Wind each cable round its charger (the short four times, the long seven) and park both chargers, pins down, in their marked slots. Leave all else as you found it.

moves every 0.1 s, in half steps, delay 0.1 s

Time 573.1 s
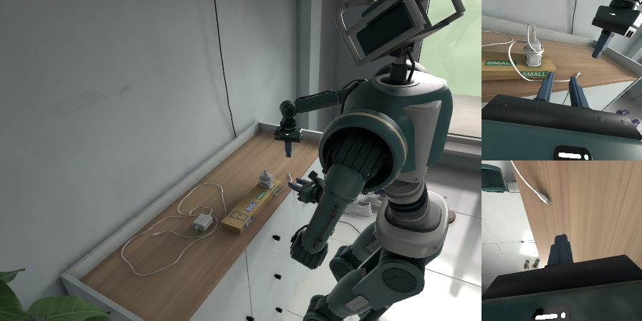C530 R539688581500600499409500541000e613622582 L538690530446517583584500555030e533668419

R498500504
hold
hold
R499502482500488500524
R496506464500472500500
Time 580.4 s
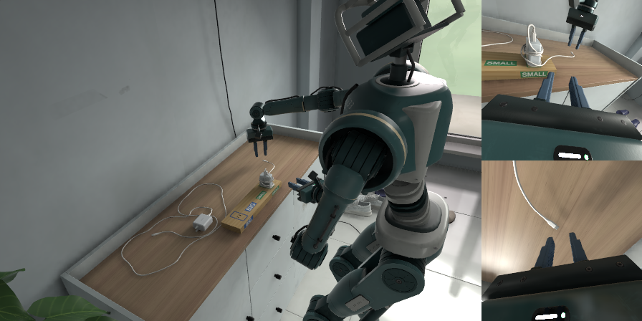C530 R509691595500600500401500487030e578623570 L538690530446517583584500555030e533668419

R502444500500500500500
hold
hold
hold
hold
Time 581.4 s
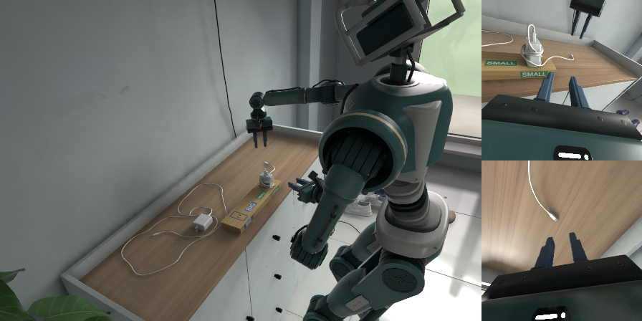C530 R509681596500600500401500487030e580618573 L538690530446517583584500555030e533668419

hold
hold
hold
hold
hold
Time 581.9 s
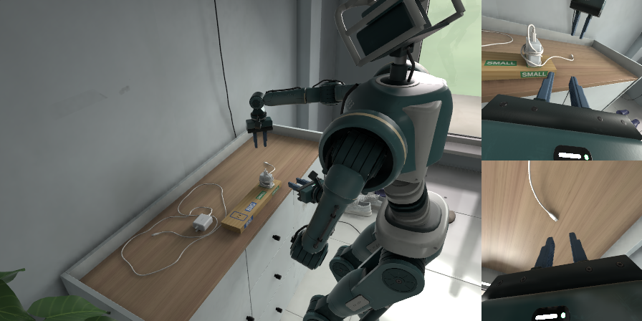C530 R509681596500600500401500487030e580618573 L538690530446517583584500555030e533668419

hold
hold
hold
hold
R500484494501498512532 L500470500500500500540
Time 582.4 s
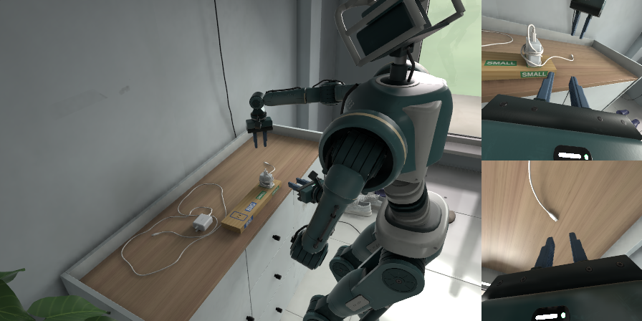C530 R509681596500600500401500487030e580618573 L538690530446517583584500555030e533668419

R499466488502494528500 L500438500500500500540
R503448482500492542500 L498406498500500498540e480492501
R505438476499492550500 L490390495502500494540
R505430474499490554500 L463398480503498474533
R505426474499490556500 L434426464505494450500
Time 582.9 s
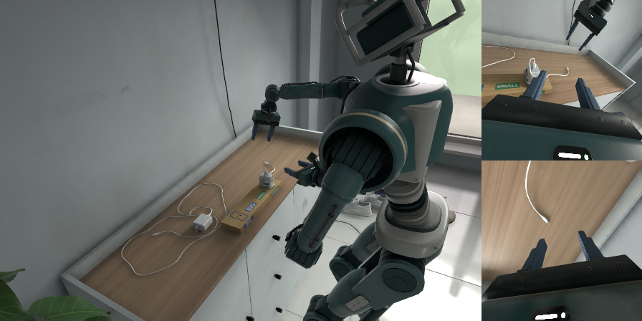C530 R509669591467594500407468481062e599618581 L536669529447520583584495555062e529667419

R505424474499490556500 L413464453508492431500
R507426474501490554500 L401496448508488421500
R507424474503490554500 L397508444505484418500
R507422474503492556500 L399512444503482420500
R509422473503494556500 L399514442501476420500
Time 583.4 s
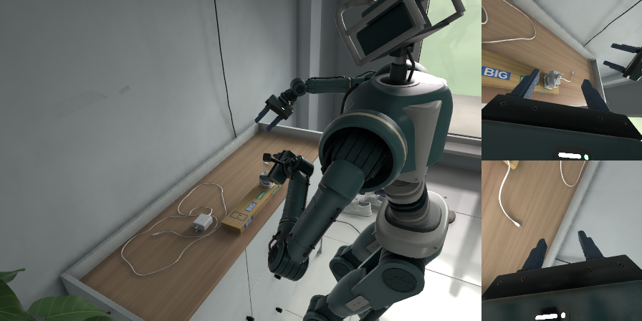C530 R511646584421562497442424471062e630615583 L508665514463551578548439563082e514658400

R509422475505494556500 L401514442495472420500
R511420477505496556500 L397512442491468420500
R511422477505496556500 L399512444490466424500
R511428477505496550500 L409512447488466433500e473472491
R511434477505496546500 L419510451485466443500
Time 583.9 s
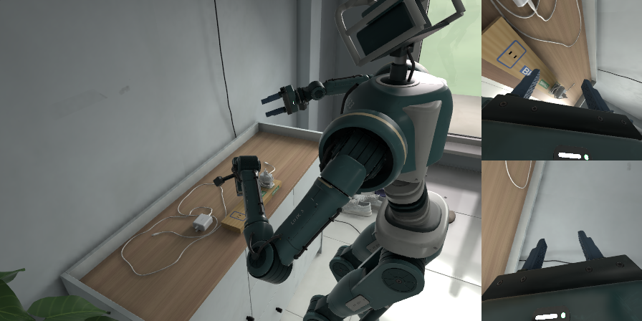C530 R514627578402520496482408465062e642612581 L483668500483573567484431571082e505649392

R511450483520494537500 L423510452483466445500
R506474494561494525500 L411510447479458441500
R500492498597496513500 L401512442475452439500
R498502500611500510500 L394512440469450440500
R500502502609500510500 L411520451471454446500
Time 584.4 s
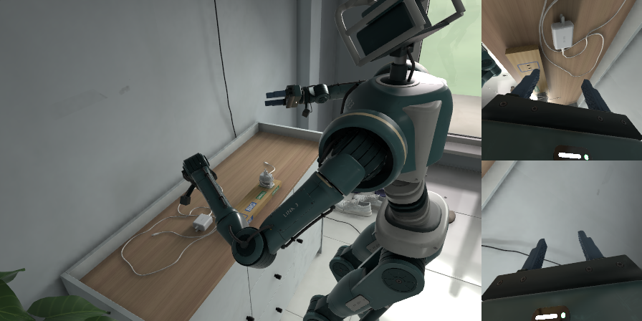C530 R516618575400500493506437422062e646616579 L458670485505588548428470562082e497642396

R500502502609500508500 L440540473478464461500
R500500502611500508500 L470558496485478477500
R500500500609500508500 L493556510491490490500
R500500500591500507500 L503540512
R500498500550500505500 L502520506
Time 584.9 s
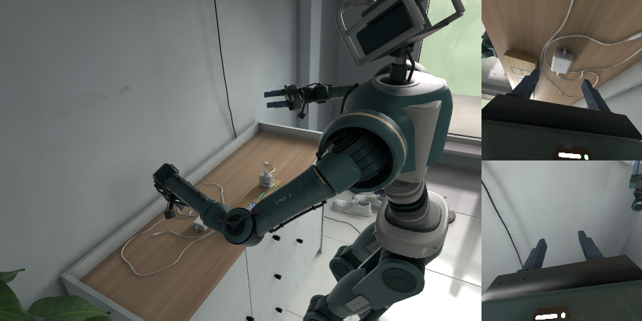C530 R516618575400500493507534406062e646617578 L448681481519591537411501545082e492637409

hold
hold
R500502500544500503500 L504512506500502500494
R500502500593500507500 L507524510
R500500500609500508500 L509538514500502500500
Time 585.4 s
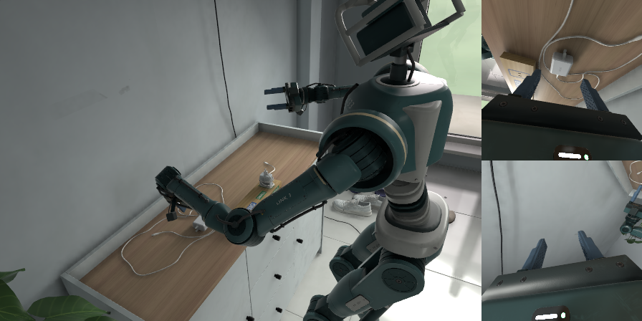C530 R516618575400499492505566425062e646617578 L448684482519591537411500546076e492638410

R500500500611502508500 L509548514
R500500500611500510500 L509552516500502500500
R500500500611500510500 L509550516
R500500500609500508500 L509544516
R500498498609500508500 L509538514
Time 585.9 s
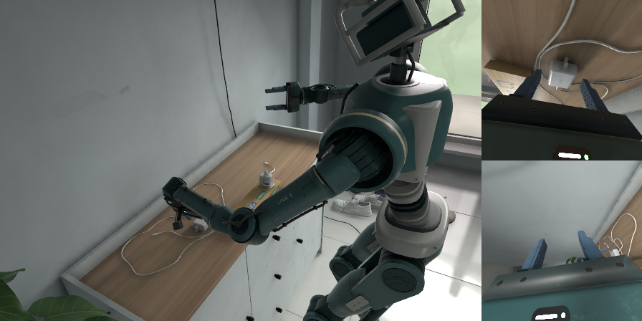C530 R516618575400500493498596529062e646618578 L451698486520591537412500547076e495642415

R500498500611500510500 L507530512
R500500500601500508500 L504520508500502502460
R500502500562500504500 L502510504500500502460
L500510502500500500460
R498502502502500500500 L498510502500500500460
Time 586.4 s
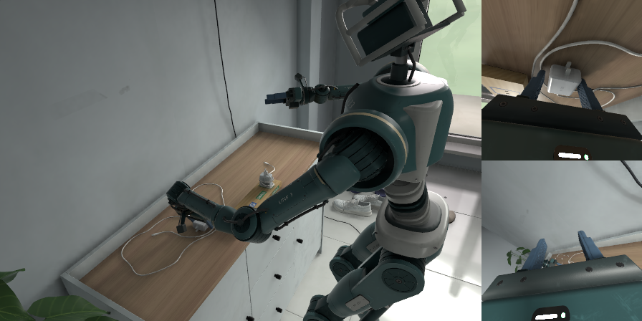C530 R516618575400499493494554584062e646618578 L453701488520591536412501548058e496643417

L498510502500500502460
R498500500 L498510500500498504490
L498510500500498502490
L498510500500500502490
hold
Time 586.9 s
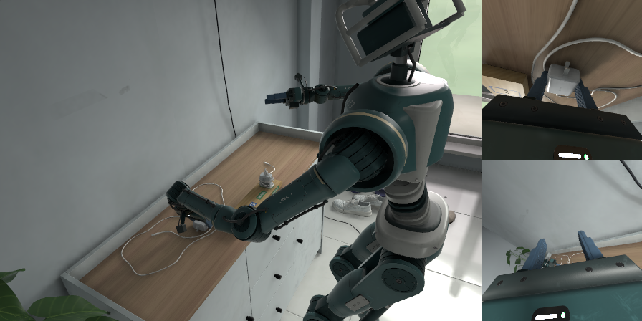C530 R516618575400499493494554584062e646618578 L452701488521591536412501548050e496643418

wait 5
R496502502
hold
R498502500
hold
hold
R498500500546500503500 L498488498
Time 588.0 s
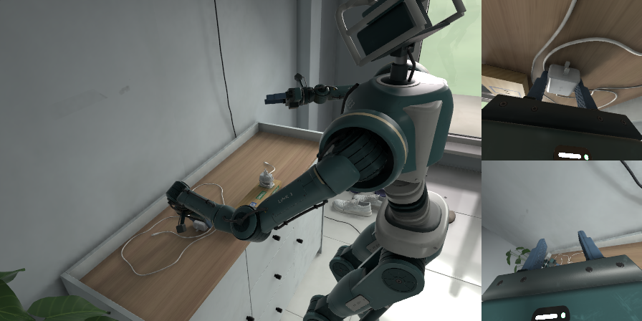C530 R516618575400499493494554584062e646619578 L452701488521591536412501548050e496643418

R498500500593500507500 L498460498
R500500500609500508500 L498420498
R502500500611500510500 L500390500502500502500
R500500500609500510500 L502380508510506505500
R500500502609500508500 L505382514521512511500
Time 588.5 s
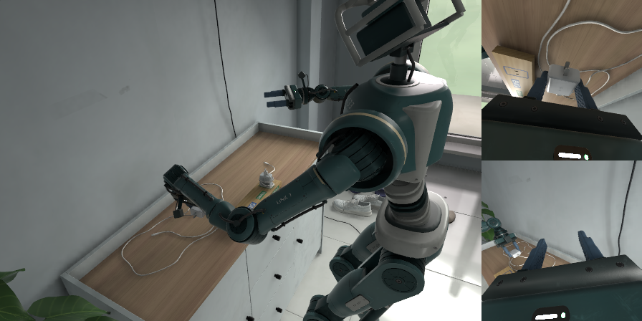C530 R516618575400499493493470595062e646621577 L452683488518591537412498548050e494640414

R500500500611500508500e497532486 L507396526533520520500
R500500498611500508500 L510412535546528529500
R500500500611502508500e497526488 L512428541550530535500
R500500502611504506500e497522490 L512434541552528537500
R500502500610506504500 L512436539550526539500
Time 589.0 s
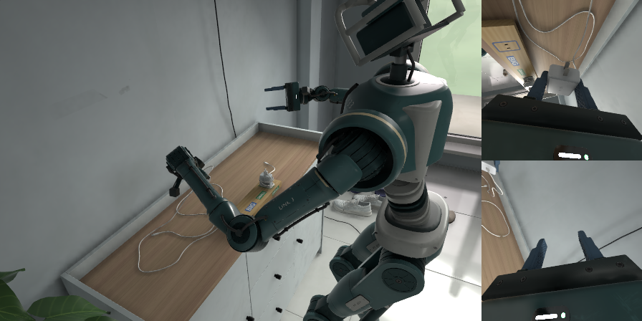C530 R516618575400500495499401513062e645629573 L455657499509572569433453558050e495641406

R500498500610508502500 L512436539548522541500
R500500500610506502500 L512436539549518545500
R500500502610500502500 L512436537549514549500
R500500500608494504500 L514436537547512549500
R500500500605492506500 L522440539543510548500
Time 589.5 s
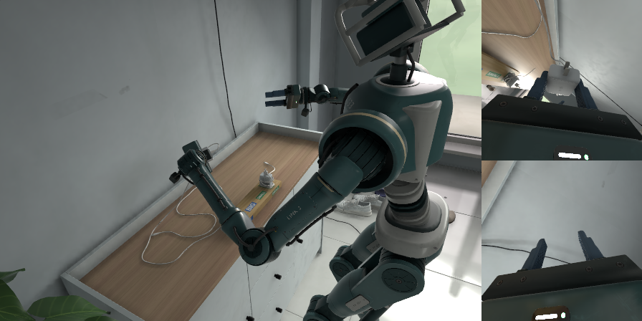C530 R516618575400501498501439421062e646624576 L458640509500536593472410535050e502649404

R500502500584492505500 L542460540532508534500
R502502500558494503500 L560482539519504519500
R502498498528498502500 L556496531508502508500
R500498498508500502500 L543502522
R496502494498498500500 L523502511
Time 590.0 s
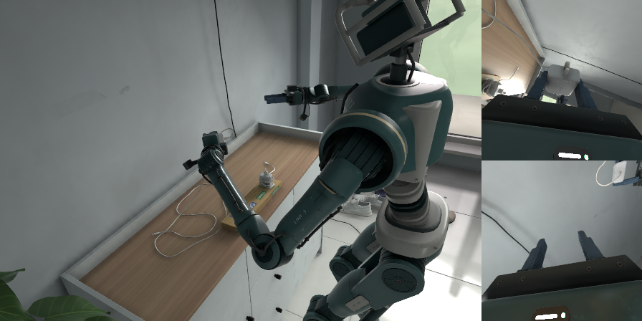C530 R516618575400500494506482402062e646618578 L470634518499520598490402520050e508655407

R487504489496496500500
R477508477494494502500
R466510466492492502500 L500500500
R453512449490488503500
R444512431490484503500
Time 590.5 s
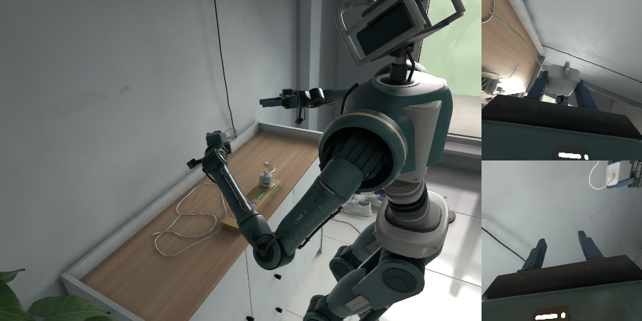C530 R510620569401498489511478403062e641621579 L472634519499520598490403520050e509656408

R437510415492480500500
R437506405496476500500
R440504401500474500500
R448504401504476498500
R459504410506480498500
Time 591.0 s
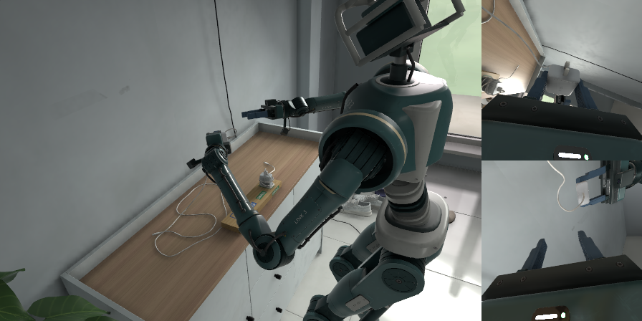C530 R493622545405496469531474408062e620626581 L472634519499520598490403520050e509656408

R470504424506482498500
R479504447506486498500
R488502469504492498500
R495502484502496498500
hold
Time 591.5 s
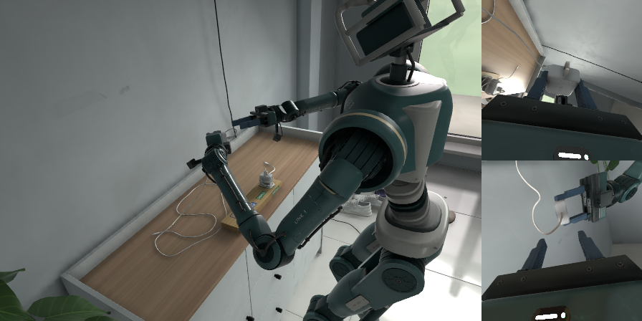C530 R486623529410500457542478412062e606623581 L472634519499520598490403520050e509656408

hold
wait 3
R502498500
hold
hold
hold
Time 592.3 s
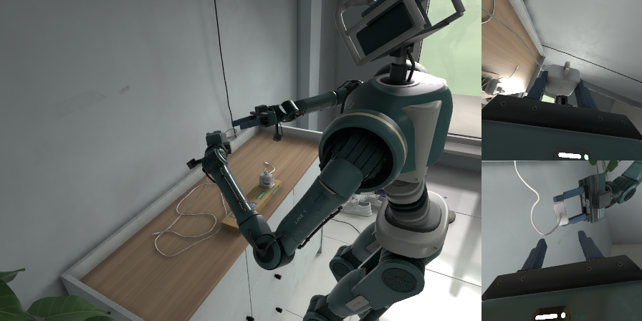C530 R487623529410500457542478412062e606622581 L472634519499520598490403520050e509656408

R500502500500500500473 L510498507
L523498515
R502502500 L535502522
L539506524
L537496524
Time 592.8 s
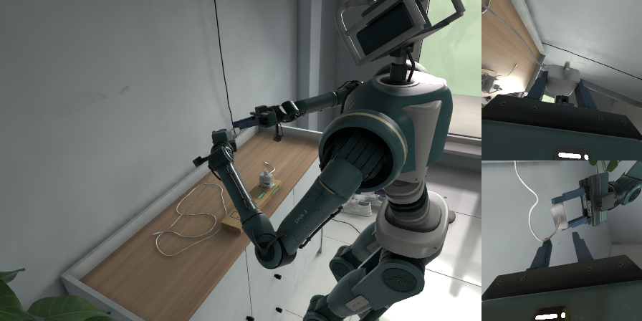C530 R487623529410500457542478412035e606622581 L479635523499520598490402520050e511657410

L529482524
L519470519
L509466514
L502470508
L500478506
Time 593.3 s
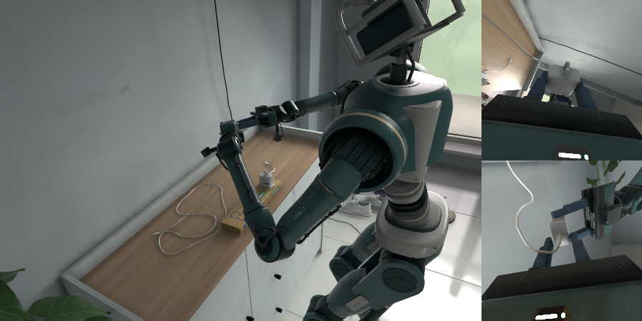C530 R487623529410500457542478412035e606622581 L483629528499520598490403520050e510657414

L500488504
hold
hold
R500500500500500500465
hold
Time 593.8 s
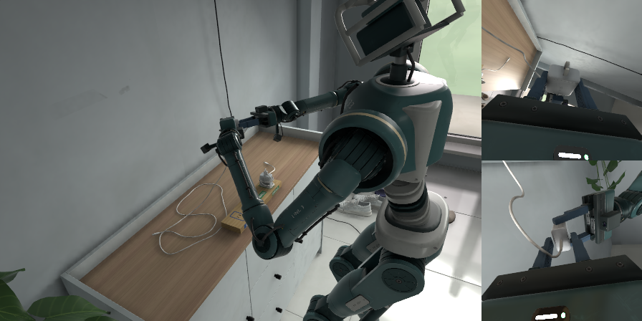C530 R487623529410500457542478412034e606622581 L483627528499520598490403520050e509656416

hold
hold
hold
hold
hold
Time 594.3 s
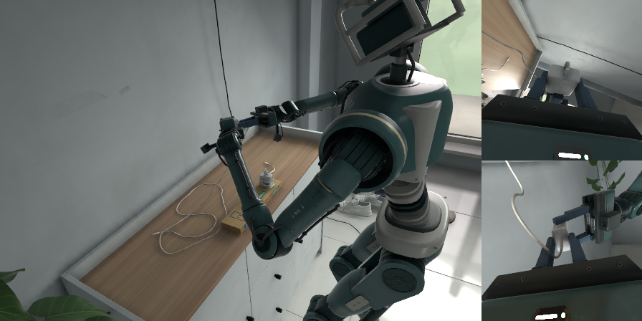C530 R487623529410500457542478412028e606622581 L483627528499520598490403520050e509656416

L500500500500500500524
hold
hold
hold
hold
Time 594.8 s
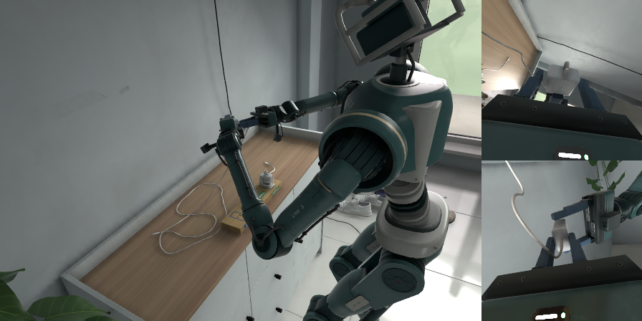C530 R487623529410500457542478412028e606622581 L483627528499520598490403520073e509655416

hold
L502498494
L506494460
L508490421504496502486e516512435
L501496420516486507500e548530429
L495508444529474514500
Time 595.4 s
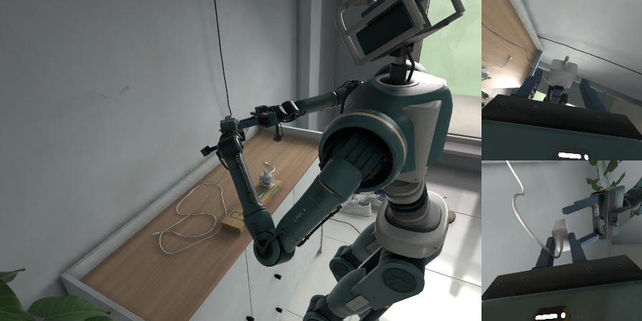C530 R487623529410500457542478412028e606622581 L484625520497519598490402519069e510657408

L488516469537466518500
L485520481539462518500
L483520487537464516500
L485520491533468514500
L490514493525476511500
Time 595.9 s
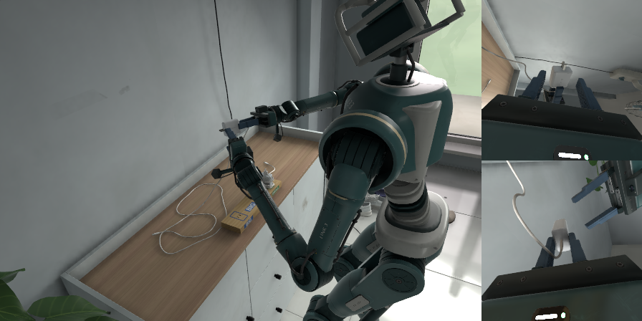C530 R487623529410500457542478412028e606622581 L481629511469485594504401486060e533668400

L494510494518484507500
L498506496510492503500
hold
hold
hold
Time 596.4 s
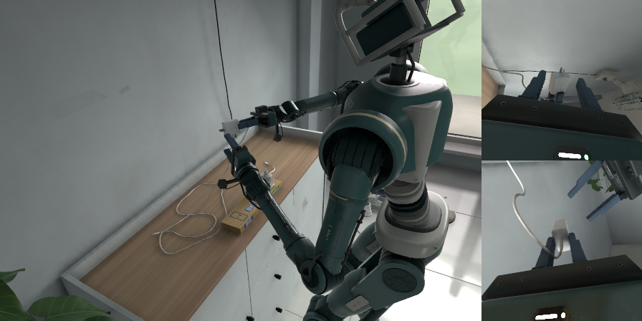C530 R487623529410500457542478412028e606622581 L480632510458470586513404473060e538669399

R500500500473498487500 L496496506500500500484
R500500500444498475500 L495494510
R500500502426498464500 L493494514
R500500500416500459500 L491494519
R500498500420502460500 L491494519
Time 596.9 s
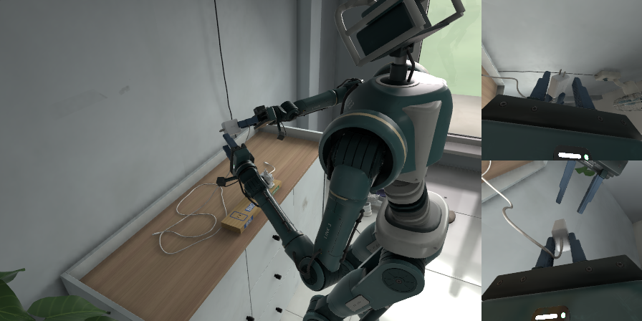C530 R487623529410500456534435432028e606620582 L478630512458470586513404473044e537669402

R500500498430502466500 L493496516
R500498500448502475500 L495496512
R500500500469500484500 L496496508
R500500500486500493500
L498500500
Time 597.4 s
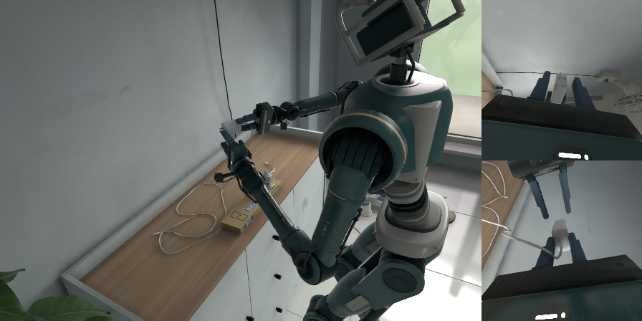C530 R487623529410500457513405473028e606623581 L477629516458470586513405473044e536669407

hold
hold
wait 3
L497494512500500500483
L491488525
L484482537
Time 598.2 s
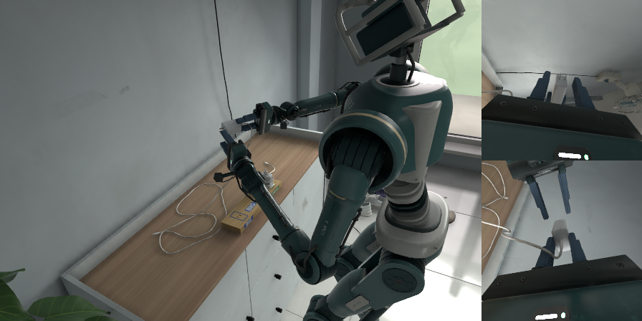C530 R487623529410500457513404473028e606623581 L476629517458470586513404473041e535669408

L480480543
L484484537
L491492523
L497496510
hold
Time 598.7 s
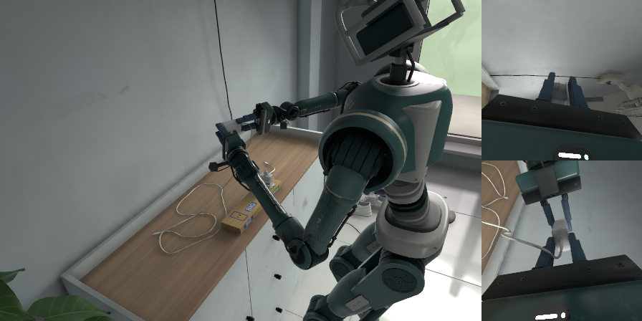C530 R487623529410500457513404473028e606623581 L472625526458470586513405473027e532668419

hold
L500500500500500500473
hold
hold
hold
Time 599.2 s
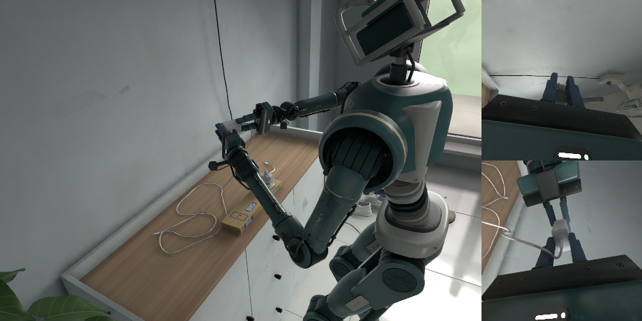C530 R487623529410500457512404473028e606623581 L472624527458470586513405473014e532668420

hold
hold
R500498500498500500514
hold
hold
hold
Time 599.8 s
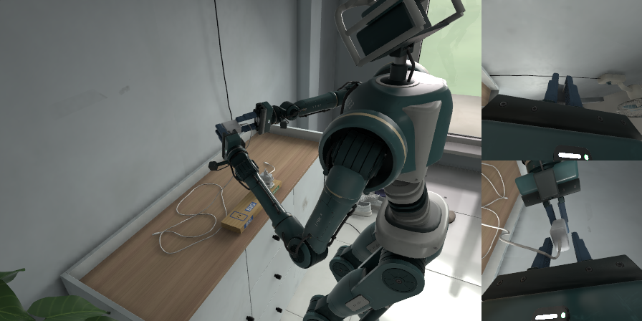C530 R487623529410500457512404474042e606623581 L472625527459471586513404474014e532668419

R500502500500500500536
hold
hold
hold
hold
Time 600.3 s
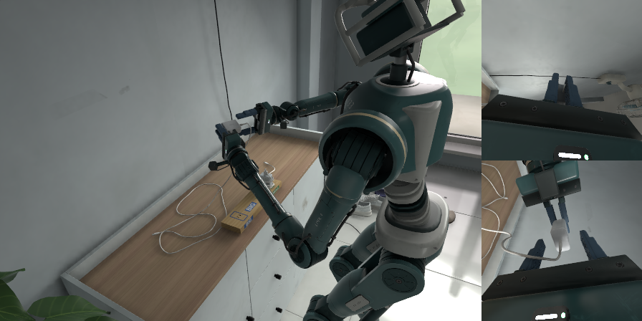C530 R487623529410500457512404474077e606623581 L472624527459470586513404473014e532668419

hold
R500500500508500504500 L498500498
R500500500521498511500 L496500498
R500500498541498522500 L492500496
R500500500564498532500 L486500493
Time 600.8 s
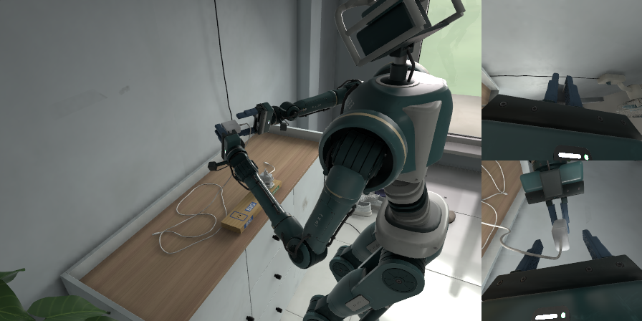C530 R487623529410500456518409463078e606621581 L472625526459470586513404473014e532668419

R502500498582498541500 L479498491
R500498500597500549500 L477498489
R500500500603500550484 L479500489
R500500500603502550500 L483500491
R500500500591502545500 L490498495
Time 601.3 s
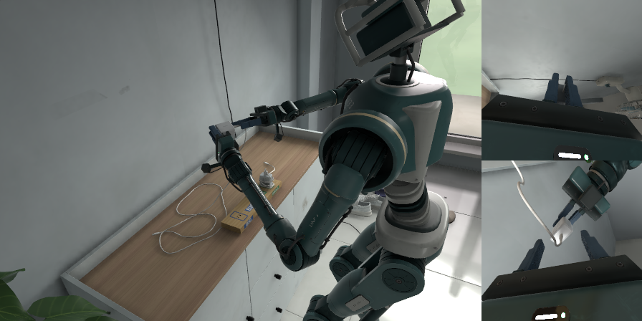C530 R487623529410500456543480412067e605621582 L466625524458470586513404473014e526666415

R500500500568502534500
R500500502541502520500
R500500500519500509500
hold
hold
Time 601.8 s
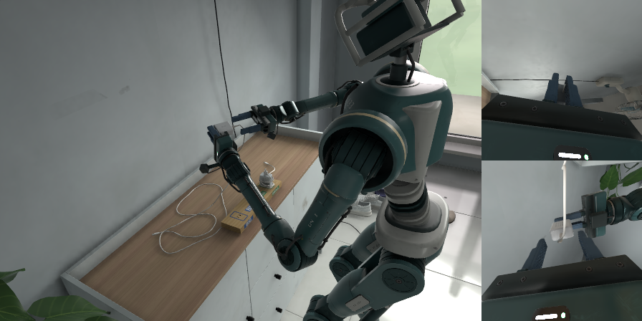C530 R487623529410500457541530414062e606622581 L465624523458471586513404474014e524665414

R500500500498500498494
L504500502
L508500504
L512498505
L512498505
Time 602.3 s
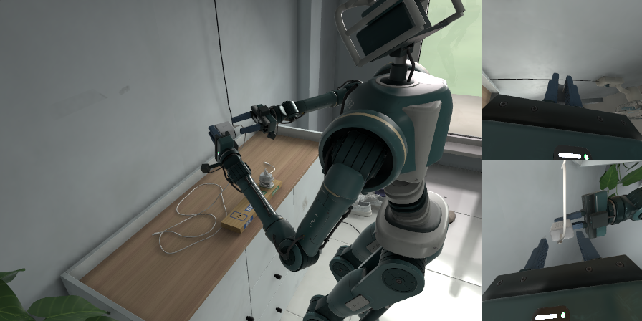C530 R487623529410500457541529414056e606622581 L467625524458471586513404473014e526666416

L510498503
L508498504
L508500504e523506515
L510502503e523506515
L512500505e517506511
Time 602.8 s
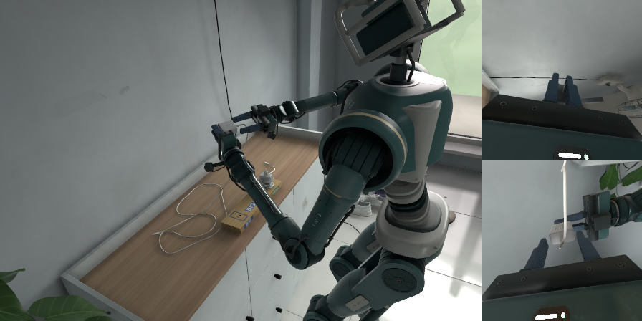C530 R487623529410500457541529414056e606622581 L470624525459470586513404473014e530667418

L510500505e513504509
L510500505e513502509
L510500505e510502507
L506500504e508502506
Le504502504
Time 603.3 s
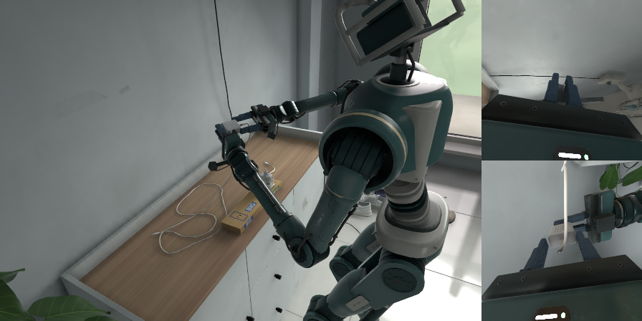C530 R487623529410500457541529414056e606622581 L472624526459470586513404473014e534668420

L500498500e500500500
R500500500500500500460 Le500500500
R500500500500500500460 Le500500500
R500500500500500500460 Le500500500
R500500502500500500490 Le500500500
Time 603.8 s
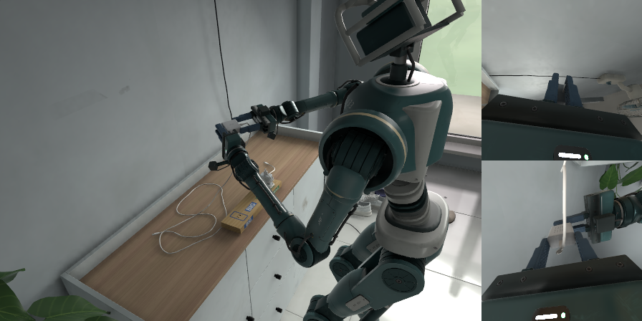C530 R487623529410500457541529414050e606622581 L472624526459470586513404473014e534668421

R500500502500500500490 Le500500500
R500500500500500500490 Le500500500
R500500500 Le500500498
Le500500498
Le500500498
Le500500498
Le500500498
Le500500498
Le500500498
Le500502498
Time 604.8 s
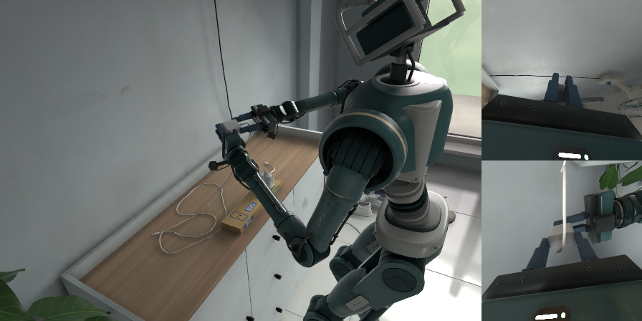C530 R487623529410500457542529414050e606622581 L473624526459470586513405473014e534668421

Le500502498
Le500500500
Le500500498
hold
R500500500 L500500500500500500513
hold
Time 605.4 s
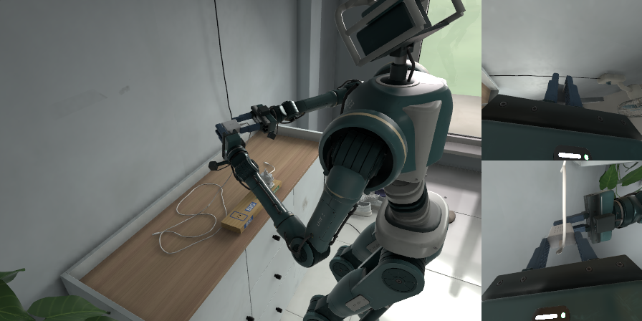C530 R487623529410500457542529414050e606622581 L473624526459470586513405473014e534668421

hold
hold
L500500500500500500533
L507506484
L520514463500500500540
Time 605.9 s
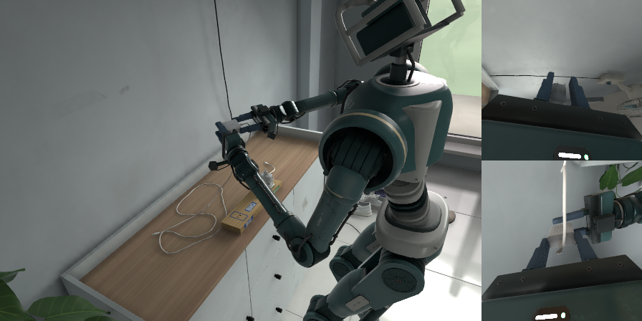C530 R487623529410500457541529414050e606622581 L472624526458470586513405473035e534668421

L535524440496498504540
L546532425491496513500
L551538443476494535500
L553544477457490561500
L548544505446486575500
